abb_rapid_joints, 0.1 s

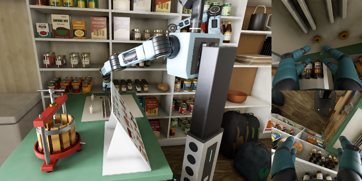R joints -20 146 35 122 -42 67 140, 375 -167 358, 0 0 -100, 0 100 0, 112, tips 19 -66 131, 19 66 131, -19 66 131, -19 -66 131. L joints 66 29 -88 44 -78 46 48, 655 217 57, 32 -35 -88, 73 68 0, 31, tips 19 23 131, 19 -24 131, -19 -23 131, -19 23 131. Torso joints 877. Base. Camera -519 825 507, 76 -57 -31, -59 -81 3
T_ROB_R: MoveAbsJ [-19.6,146.3,35.2,122.2,-42.5,66.7,139.7], vmax, fine, tool0;
T_ROB_R: g_MoveTo 111.7;
T_ROB_R: Set_thumb [18.6,-65.8,131.2];
T_ROB_R: Set_index [18.6,65.7,131.2];
T_ROB_R: Set_middle [-18.6,65.7,131.2];
T_ROB_R: Set_ring [-18.6,-65.7,131.2];
T_ROB_L: MoveAbsJ [66.5,28.9,-87.5,43.8,-78.1,46.2,47.7], vmax, fine, tool0;
T_ROB_L: g_MoveTo 30.7;
T_ROB_L: Set_thumb [18.6,23.3,131.2];
T_ROB_L: Set_index [18.6,-23.7,130.7];
T_ROB_L: Set_middle [-18.6,-23.5,130.8];
T_ROB_L: Set_ring [-18.6,23.4,130.8];
Set_torso [876.6];
Set_base [0.0,0.0,0.0];

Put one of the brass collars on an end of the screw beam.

T_ROB_R: MoveAbsJ [-19.7,146.3,35.2,122.2,-42.5,66.7,139.7], vmax, fine, tool0;
T_ROB_L: MoveAbsJ [66.5,29.0,-87.6,44.1,-78.3,46.1,47.9], vmax, fine, tool0;
T_ROB_L: g_MoveTo 31.1;
T_ROB_L: Set_thumb [18.6,23.4,131.3];
T_ROB_L: Set_index [18.6,-24.0,130.8];
T_ROB_L: Set_middle [-18.6,-23.8,130.9];
T_ROB_L: Set_ring [-18.6,23.2,130.9];
